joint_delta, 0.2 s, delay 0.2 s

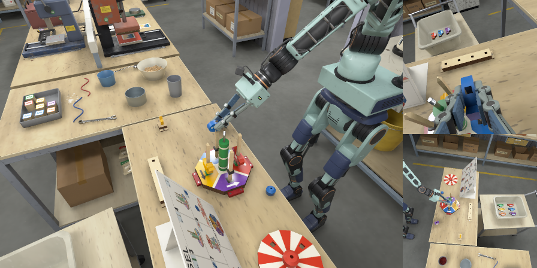R joints -45 37 -46 122 -33 -23 -126, 646 36 193, 76 -2 -65, -2 -100 0, 18. Torso joints 429. Base. Camera 921 620 743, -25 -69 -68, -93 37 -3

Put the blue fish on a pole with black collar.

R501585501500557432495490 B500500500
